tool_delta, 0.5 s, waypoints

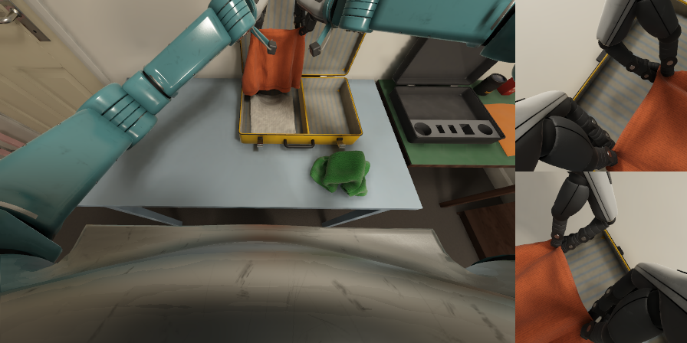R 125 280 583, -1 82 58, -55 -49 68, 0, tips 19 35 125, 22 53 126, 4 48 126. L -1 281 582, -1 82 57, -32 54 -78, 0, tips 15 -40 125, 21 -52 126, 4 -50 125. Base. Head 1 66. Camera 553, 0 91 41, 100 0 0

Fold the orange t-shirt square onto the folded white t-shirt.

R501501499500500500499t498515495i498488495m501494497 L500500500t501484494i499512496m500504498 B500500500
